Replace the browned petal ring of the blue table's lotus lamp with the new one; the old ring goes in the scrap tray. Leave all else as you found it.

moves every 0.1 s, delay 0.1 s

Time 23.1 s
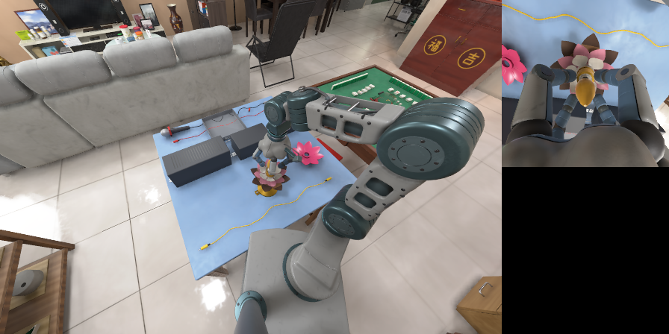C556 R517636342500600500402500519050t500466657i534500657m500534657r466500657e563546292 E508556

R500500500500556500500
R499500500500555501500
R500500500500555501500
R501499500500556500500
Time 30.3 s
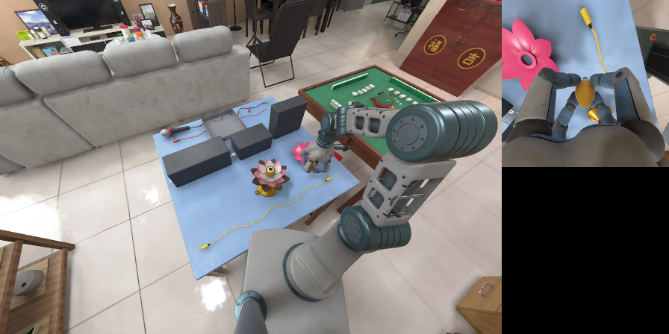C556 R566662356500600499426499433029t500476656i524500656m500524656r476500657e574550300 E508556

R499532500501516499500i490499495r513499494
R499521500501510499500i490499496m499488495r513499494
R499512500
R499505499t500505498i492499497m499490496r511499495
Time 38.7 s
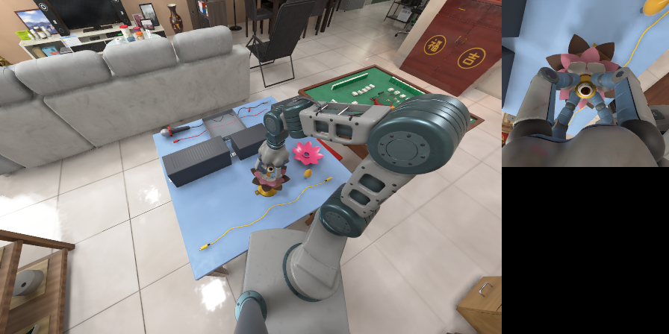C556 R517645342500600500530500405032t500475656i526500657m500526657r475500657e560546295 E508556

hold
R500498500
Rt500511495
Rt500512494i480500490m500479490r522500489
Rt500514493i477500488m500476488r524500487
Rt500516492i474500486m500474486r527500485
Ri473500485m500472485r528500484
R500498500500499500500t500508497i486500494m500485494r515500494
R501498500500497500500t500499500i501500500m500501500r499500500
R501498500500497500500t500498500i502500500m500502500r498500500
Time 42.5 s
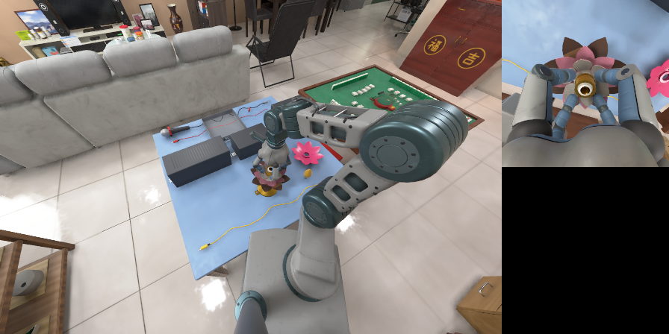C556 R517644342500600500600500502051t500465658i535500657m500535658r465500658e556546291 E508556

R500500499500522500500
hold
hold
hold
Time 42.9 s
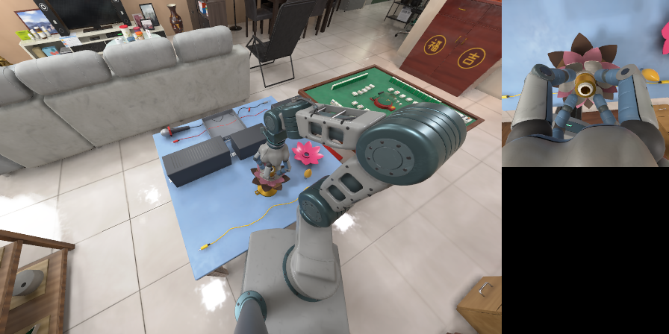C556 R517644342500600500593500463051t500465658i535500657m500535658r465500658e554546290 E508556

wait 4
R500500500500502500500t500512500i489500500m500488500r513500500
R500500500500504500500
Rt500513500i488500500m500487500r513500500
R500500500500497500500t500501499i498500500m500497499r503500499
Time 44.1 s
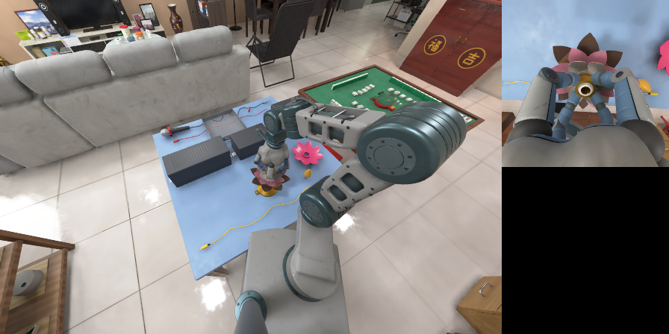C556 R517644342500600500600500491033t500474657i526500657m500526658r475500658e555546290 E508556

R500499501500444500500m500477488
R500499500500444501500
R500499500500444501500t500515493
R500499500500444500500
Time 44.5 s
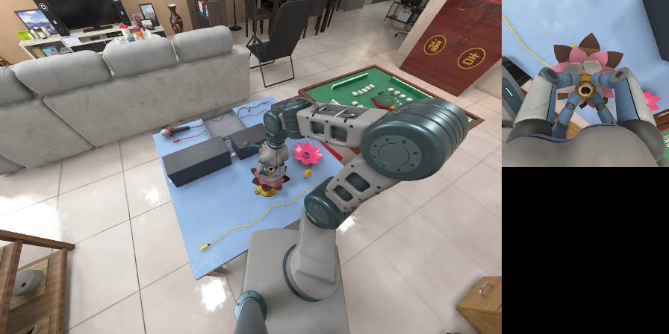C556 R517644342500600500574500567032t500475657i526500657m500525657r475500657e557546292 E508556

R500499500500444499500
R500499500500445500500
R500499500500445500500
R500499500500444500500
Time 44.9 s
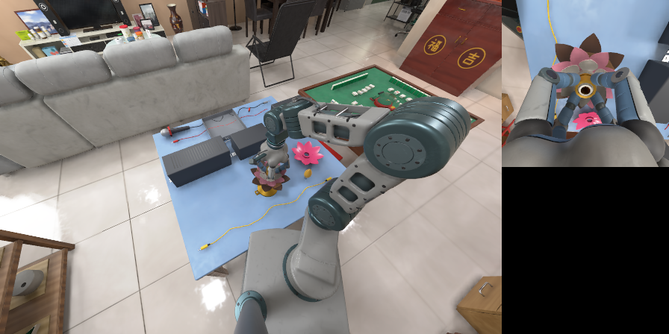C556 R517644342500600500502500600032t500475657i526500657m500525657r475500657e558546292 E508556

R500499500500444500500
R500499500500444500500
R500499500500444499500
R499499500500444499500
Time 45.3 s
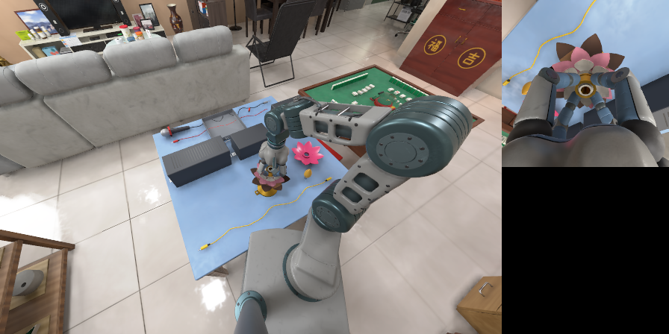C556 R517644342499600500428499569032t500475657i526500657m500525657r475500657e559546293 E508556

R500499500500444500500
R500499500500444500500
R500499500500444500500
R500499500500444500500
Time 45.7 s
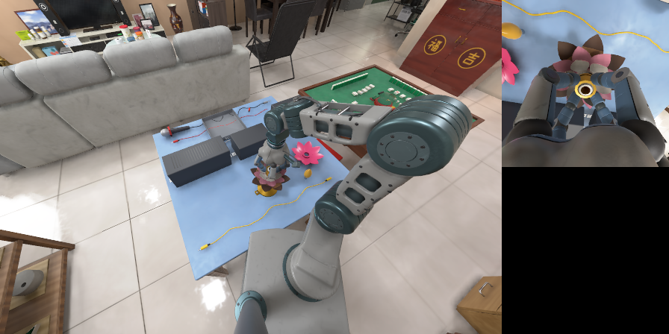C556 R517644342500600500400500494032t500475657i526500657m500525657r475500657e559546294 E508556

R500499500500445500500
R500499500500445500500
R500498500500444500500
R500498500501444500500
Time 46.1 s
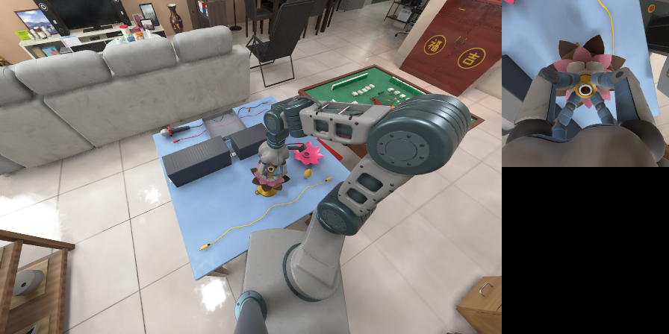C556 R517644342500600500436499423032t500475657i526500657m500525657r475500657e560546294 E508556

R500499500501444500500
R500498500500448500500
R500498500500467500500
hold
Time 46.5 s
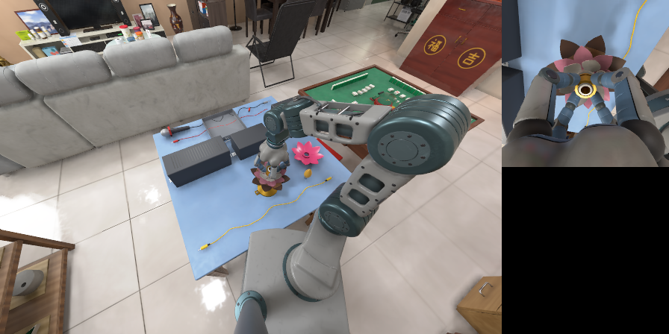C556 R517644342500600500512500401032t500475657i526500657m500525657r475500657e560546295 E508556

R500499500501498500500
hold
R500499500500500500500
Rt500511496i483500492m500482492r517500492
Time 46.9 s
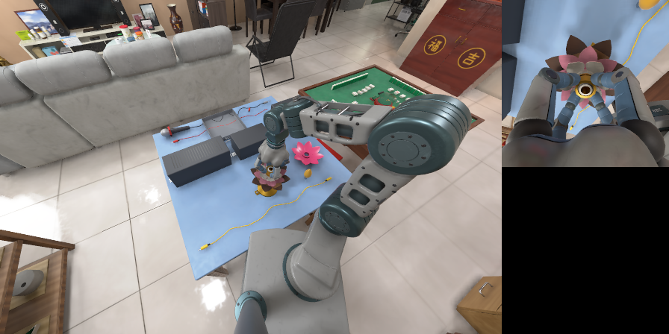C556 R517644342500600500523500403032t500475657i526500657m500525657r475500657e560546294 E508556

R500499500500498500500t500504499i494500498m500494498r506500498
R500499500500497500500t500499500i501500500m500501500r499500500
Rt500497500i503500500m500503500r497500500
R501499500500503500500t500495500i505500500m500505500r495500500
R501500500500522500500t500491499i508500499m500509499r491500499
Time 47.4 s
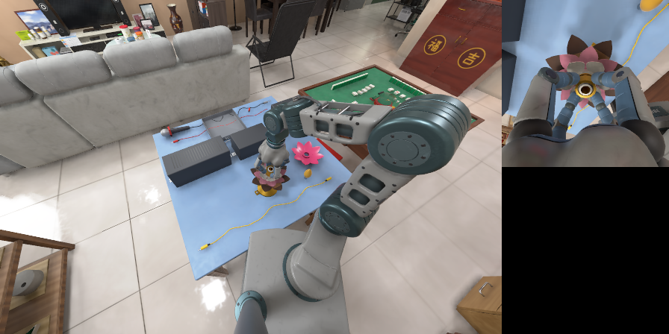C556 R517644342500600500525500403036t500473658i528500658m500528658r473500658e560546294 E508556

R500500500500544500500t500494500i506500500m500507500r493500500
R499500500500554500500m500504500
R500500500500556500500
R501501500500557500500
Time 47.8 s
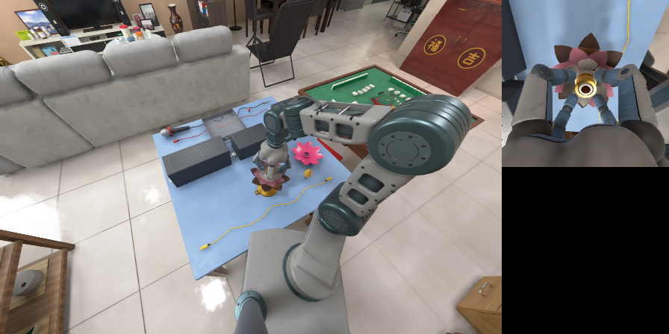C556 R517644342500600500473500404051t500465657i535500657m500535658r465500658e560546294 E508556

R500500500500557500500
R500500499500557500500e501500502
R500500499500557500500
R501500500500556500500
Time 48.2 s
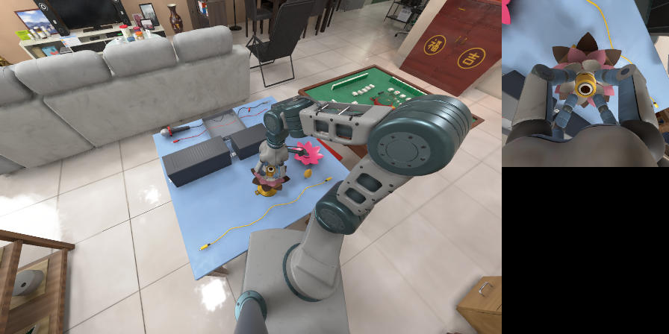C556 R517644342500600500410500456051t500465657i535500657m500535658r465500658e560546294 E508556

R499500501500556500500
R499500500499556500500
R501500499500557501500
R501500500500557501500
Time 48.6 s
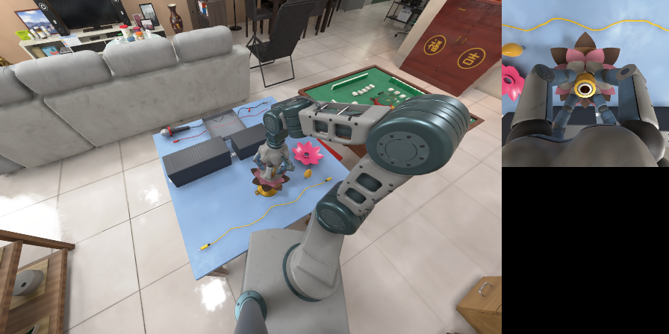C556 R517644342500600500407500537051t500465657i535500657m500535658r465500658e559546294 E508556

R500500500500557500500
R500500500500556500500
R500500500500556500500
R500499500500556500500
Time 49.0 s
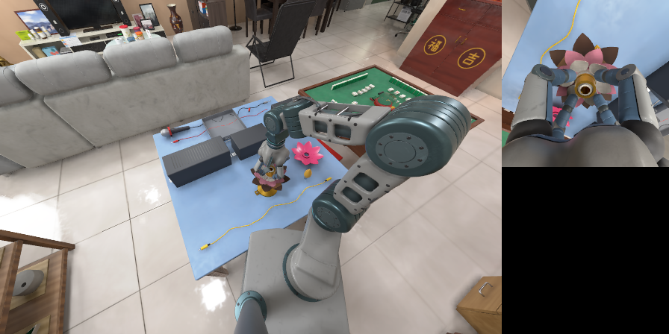C556 R517644342500600500465500594051t500465657i535500657m500535658r465500658e559546293 E508556

R500500500500557500500
R500500500500557500500
R500500500500556500500
R500500500500556500500e500500499
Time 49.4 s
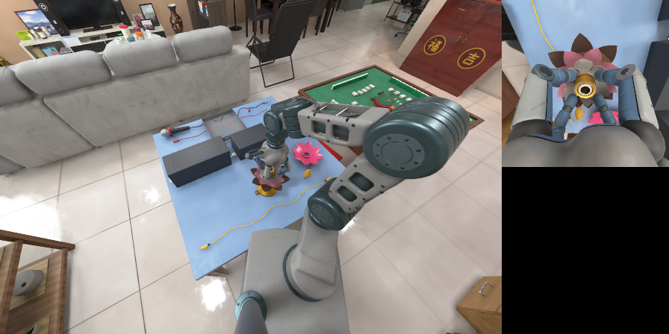C556 R517644342500600500546500589051t500465657i535500657m500535658r465500658e557546292 E508556

R500500500500557500500
R501499500500557500500
R500500500500556500500
R499500500500556500500
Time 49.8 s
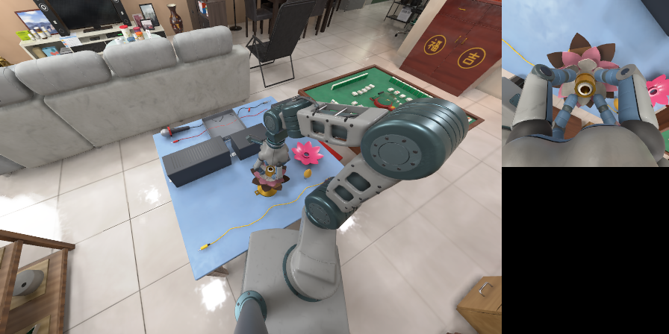C556 R517644342500600500597500526051t500465657i535500657m500535658r465500658e556546292 E508556

R500500500501553500500
R500500500501534500500
hold
hold
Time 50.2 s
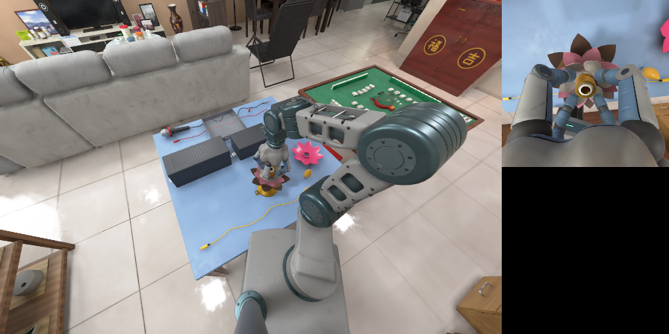C556 R517644342500600500590500457051t500465657i535500657m500535658r465500658e555546290 E508556

hold
R500500500500502500500t500506500i494500500m500494500r506500500
R500500500500503500500t500512500i488500500m500488500r512500500
R500500500500502500500t500512500i488500500m500487500r513500500
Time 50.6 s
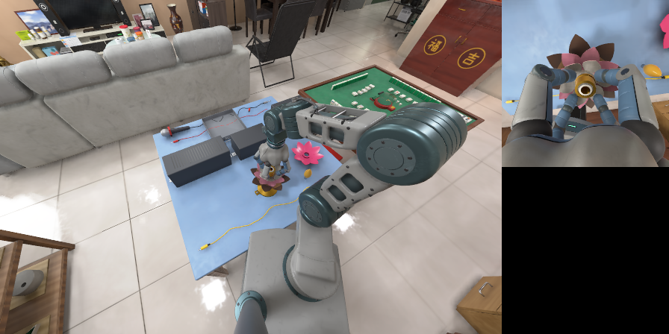C556 R517644342500600500589500455049t500466657i534500657m500534658r466500658e554546290 E508556

R500500500500497500500t500503499i498500499m500497499r503500499
R500500500500477500500t500505497i492500496m500491495r509500495
R500500500500456500500t500510494i484500492m500482491r517500491
R501499500500446500500t500514493i479500489m500477488r522500488
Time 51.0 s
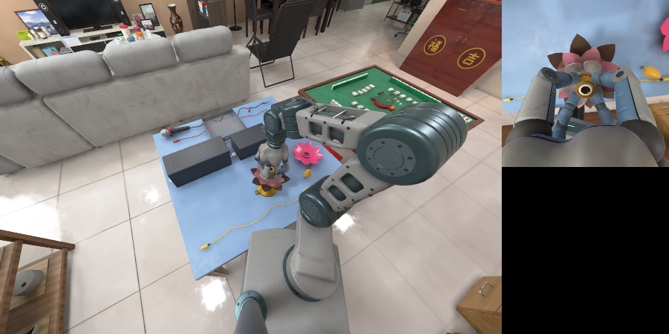C556 R517644342500600500594500466035t500473657i527500657m500528658r473500658e555546290 E508556

R501499500500444500500t500513494i480500490m500478489r521500490
R500498500500443500500
R500498500500443500500m500479490
R500498500500443500500
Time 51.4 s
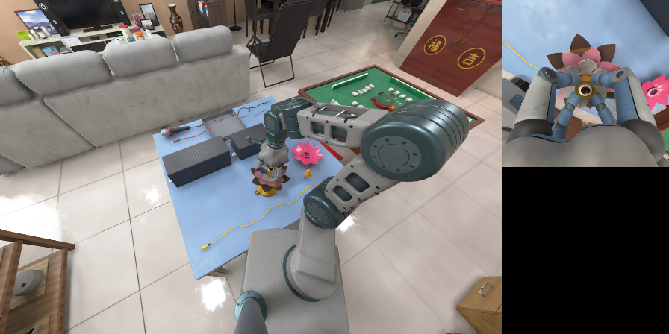C556 R517644342500600500589500545033t500475656i526500656m500526657r474500657e557546291 E508556

R500498500500444500500
R500498500500444500500
R500498500500443500500
R500498501500443500500
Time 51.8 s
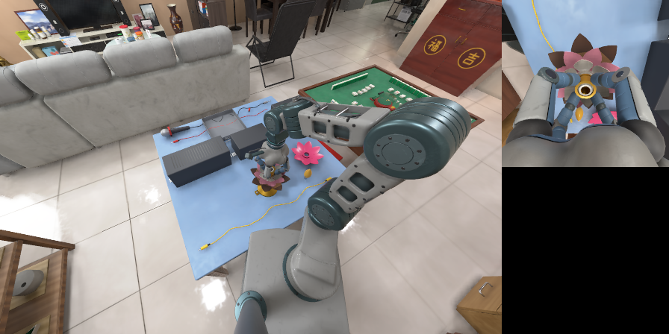C556 R517644342500600500527500596033t500475656i526500656m500526657r474500657e558546292 E508556

R500498501500443500500
R500498500500444500500
R500498500500444500500
R500498500500443500500
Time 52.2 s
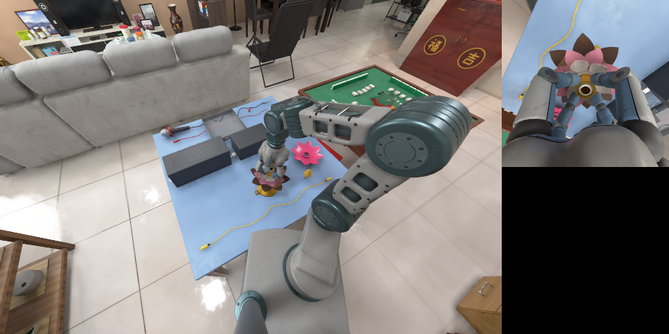C556 R517644342500600500447500585033t500475656i526500656m500526657r474500657e559546293 E508556

R500498500500443500500
R500498500500443500500
R499498500500444500500
R499498500500444500500
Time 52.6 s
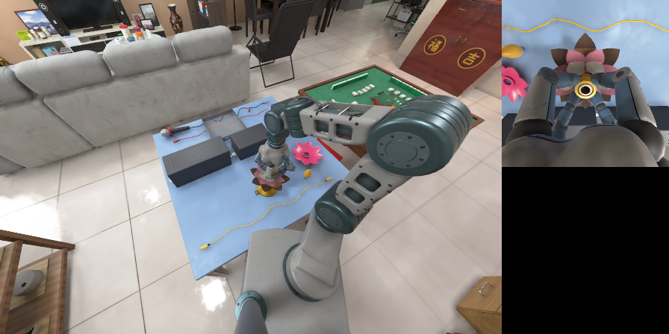C556 R517644342500600500401500517033t500475656i526500656m500526657r474500657e559546294 E508556

R500498500501443500500
R500498500501443500500
R500498500500443500500
R500498500500443500500
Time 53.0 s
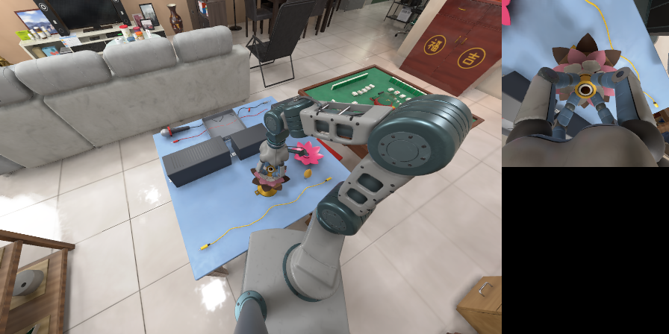C556 R517644342500600500421500438033t500475656i526500656m500526657r474500657e560546294 E508556

R500498500500443500500
R500498500500444500500
R500498500500448500500
R500498499500467500500
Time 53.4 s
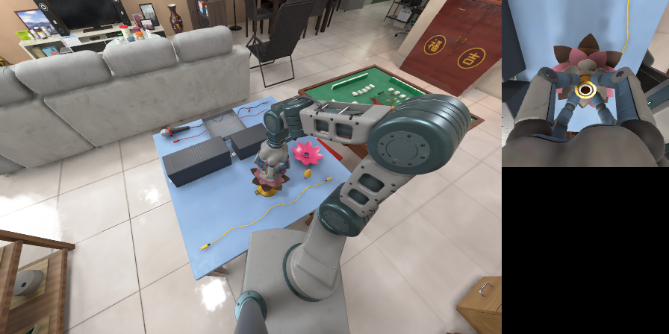C556 R517644342500600500493500400033t500475656i526500656m500526657r474500657e560546294 E508556

R500498499501487500500
hold
hold
R500498500500499500500t500509496i485500493m500484493r516500493
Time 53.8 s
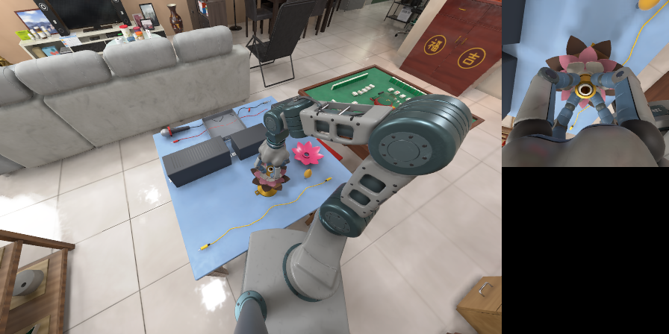C556 R517644342500600500523500403033t500475656i526500656m500526657r474500657e560546294 E508556

R500498500500497500500t500503499i495500498m500494498r505500498
R500498500500497500500t500499500i501500500m500501500r499500500
R500498500500503500500t500497500i503500500m500503500r497500500
R500499500500523500500t500495500i505500500m500505500r495500500
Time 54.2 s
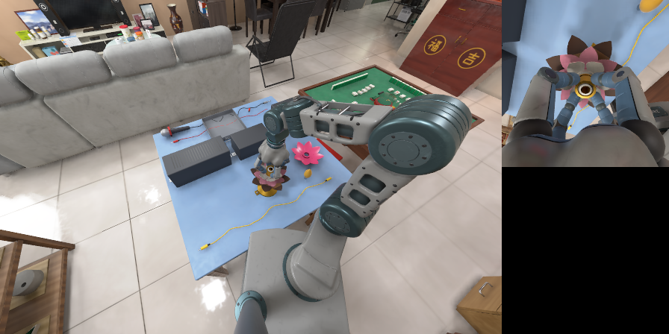C556 R517644342500600500526500403035t500473657i527500657m500528657r473500657e560546294 E508556

R500500499500544500500t500493500i507500500m500507500r493500500
R500500499500554500500
R500500500500556500500m500503500
R501500500500557500500t500499501r499500500
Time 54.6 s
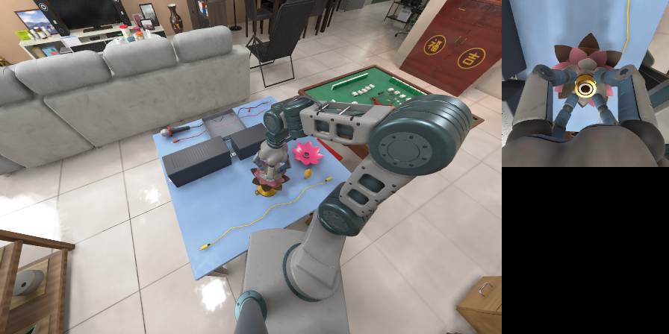C556 R517643342500600500473500404049t500466657i534500657m500534657r466500657e560546294 E508556

R500500500500557500500
R500500500500556500500e502501502
R500500500500556500500i500500501
R501500500500557501500
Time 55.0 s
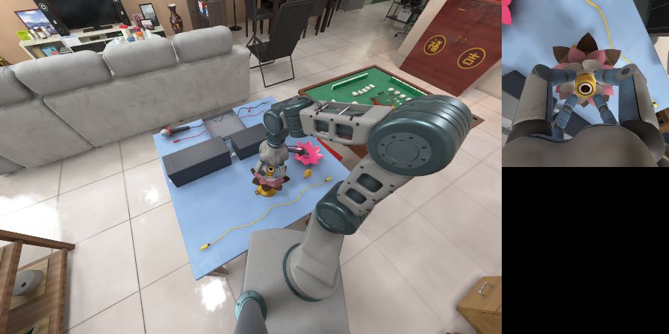C556 R517643342500600500411501455051t500465658i535500657m500535657r465500657e560546294 E508556

R499500500500557501500
R499500500500556500500
R501500500500556500500
R500500500500556500500
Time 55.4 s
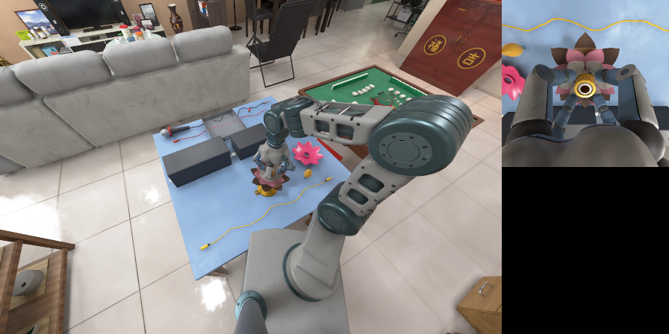C556 R517643342500600500407500536051t500465658i535500658m500535657r465500657e560546294 E508556

R500500500500556500500
R500500500500556500500
R500500500500557501500
R500500500500557501500
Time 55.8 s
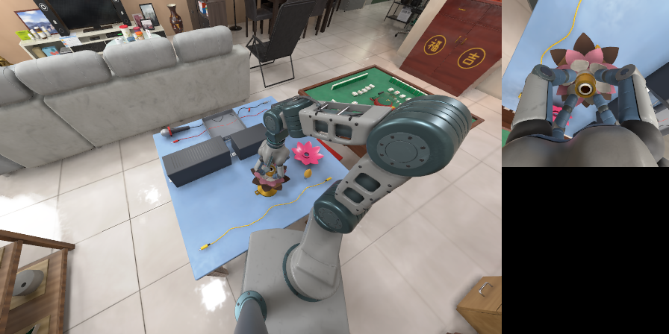C556 R517643342501600500464500593051t500465658i535500658m500535657r465500657e559546293 E508556

R500500500500556500500
R500500500500556500500
R500500500500556500500
R501500500500556500500
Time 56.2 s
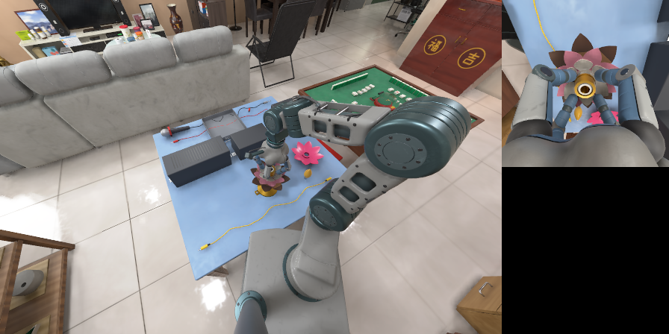C556 R517643342500600500545500589051t500465658i535500658m500535657r465500657e558546292 E508556

R500499500500557500500
R500499500500557500500
R500500500500556500500
R500500500500556500500e498500498
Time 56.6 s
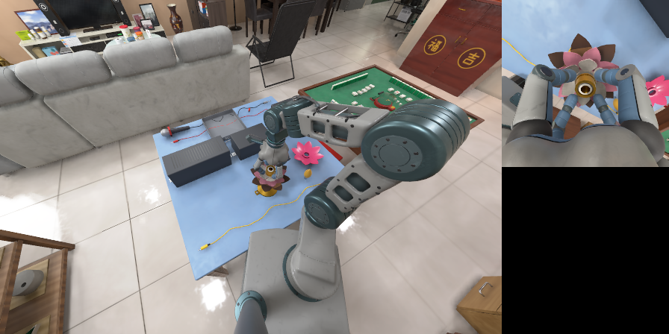C556 R517643342500600500596500527051t500465658i535500658m500535657r465500657e556546291 E508556

R500500499500553500500
R500500500500533500500
R500500500500512500500
hold
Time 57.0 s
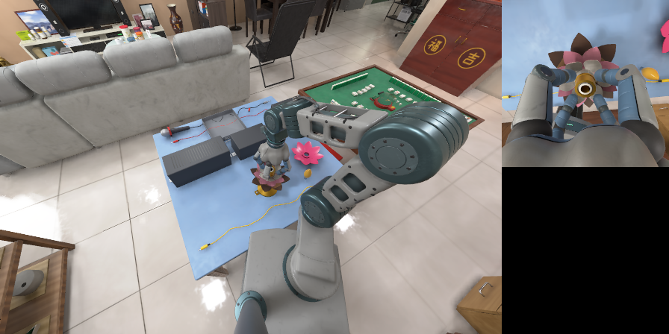C556 R517643342500600500591500459051t500465658i535500658m500535657r465500657e555546290 E508556

hold
R500500500500502500500t500507500i493500500m500494500r505500500
R499500500500503500500t500513500i487500500m500488500r511500500
R500500500500502500500t500513500i487500500m500488500r511500500
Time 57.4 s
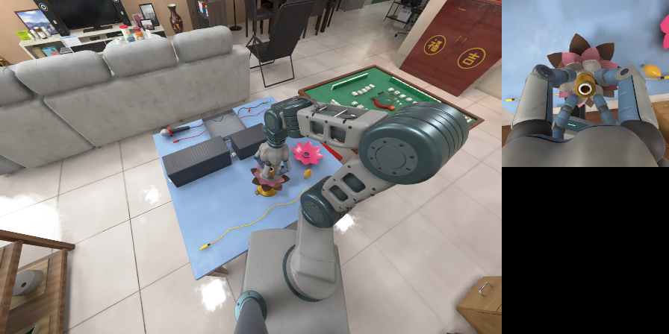C556 R517643342500600500590500456048t500467658i534500658m500534657r466500657e555546290 E508556

R500500500500497500500t500506499i494500499m500493500r511500500
R500500500500477500500i496500498m500497498r501500499
R501500500500456500500t500509495i488500494m500489494r509500495
R501500500500446500500t500515493i479500490m500480490r517500491
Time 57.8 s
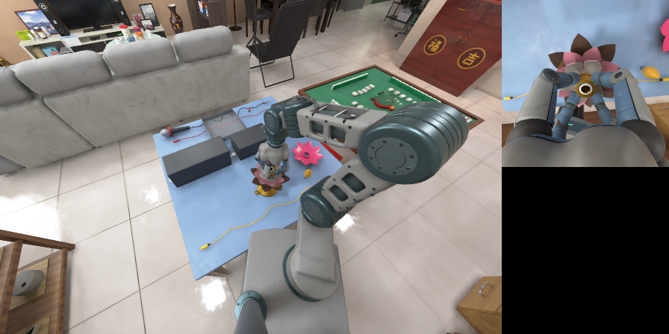C556 R517643342500600500594500467034t500474659i527500659m500528659r473500659e555546290 E508556

R500500500500444500500t500518491i475500487m500475488r523500488
R501499500500443500500t500517492m500476489r522500489
R501499500500443500500i476500488
R501499500500444500500
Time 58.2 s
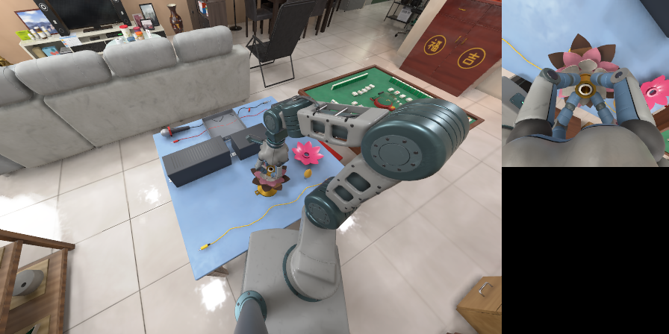C556 R517643342500600500589500546032t500475657i525500658m500526657r474500657e557546292 E508556

R501499500500444500500
R500499500500444500500
R500499501500444500500
R500499501500443500500
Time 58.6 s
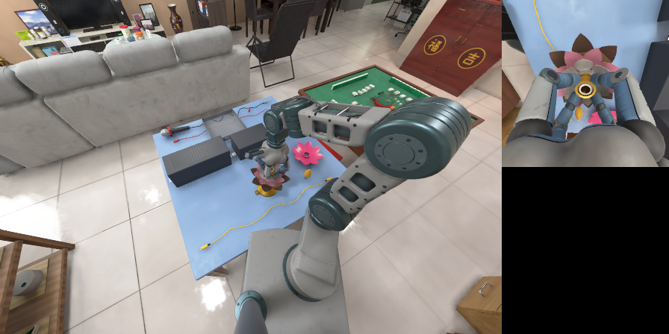C556 R517643342500600500526500596032t500475657i525500658m500526657r474500657e558546292 E508556

R500499501500443500500
R500499501500443500500
R500499501500444500500
R500499501500444500500
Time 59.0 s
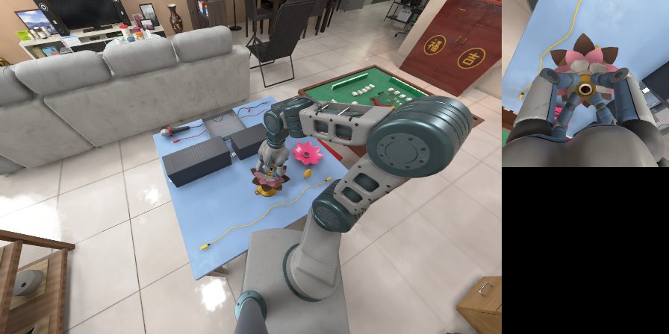C556 R517643342500600500446500584032t500475657i525500658m500526657r474500657e559546293 E508556

R500499501500444500500
R500499501500443500500
R499499500500443500500
R499499500500444500500
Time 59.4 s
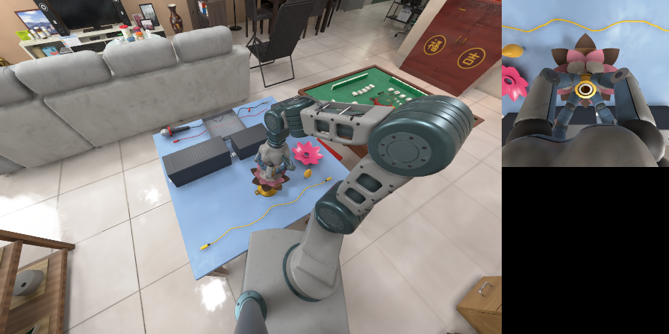C556 R517643342500600500401500517032t500475657i526500658m500526657r474500657e560546293 E508556

R499498500500444500500
R499498500500443500500
R499498500501443500500
R499498500501443500500
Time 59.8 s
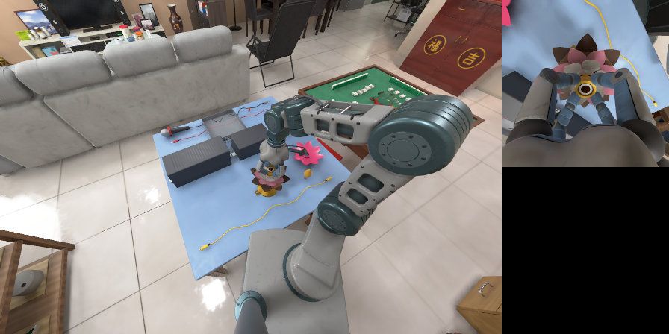C556 R517643342500600499421500438032t500475657i526500658m500526657r474500657e560546294 E508556

R500498500500443500500
R500498500500444500500
R500498499500448500500
R500497499500467500500
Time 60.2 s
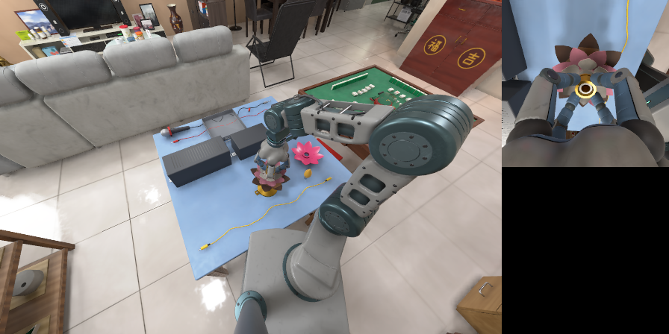C556 R517643342500600500493500400032t500475657i525500658m500526657r474500657e561546294 E508556

R500496500500487500500
R500497500
hold
hold
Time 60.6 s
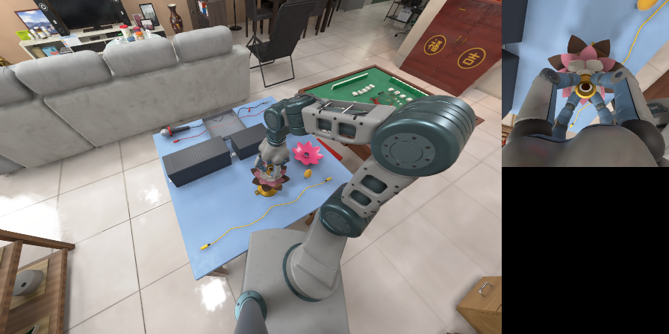C556 R517641342500600500523500403032t500475657i525500658m500526657r474500657e561546294 E508556

R500481500500504500500
R497465500500508500500
R482466501500509500500
R465479503500509500500
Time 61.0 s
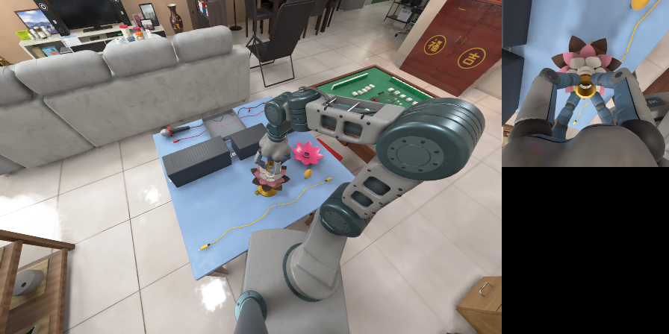C556 R516634342500600500517500402032t500475657i525500658m500526657r474500657e563546291 E508556

R452490505500509499500
R448498505500509499500
R446503505500509500500
R447509505500508500500
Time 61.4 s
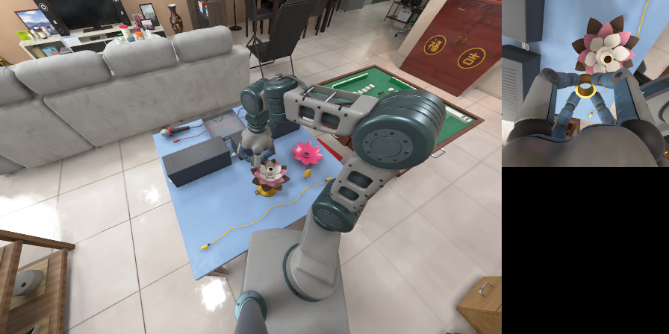C556 R499628344500600500504500400032t500475657i525500658m500526657r474500657e552546298 E508556

R451518505500508501500t500516493m501476488
R456528504500509501500
R465538503500509501500e467513518
R473546503501509501500e471515516
